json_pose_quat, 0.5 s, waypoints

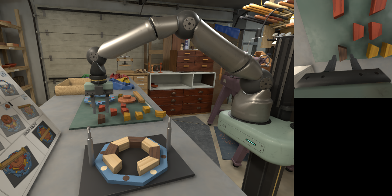R 683 -140 62, -1 1 -100, -100 -2 1, 42. Base. Camera 646 517 293, -24 -93 -27, -97 24 1
{"arm": {"position": [0.683, -0.140, 0.062], "rotation": [0.000, 0.714, -0.700, -0.004], "gripper": 0.042}, "base": [0.000, 0.000, 0.000]}

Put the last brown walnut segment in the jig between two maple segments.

{"arm": {"position": [0.682, -0.141, 0.035], "rotation": [0.000, 0.714, -0.700, -0.003]}}
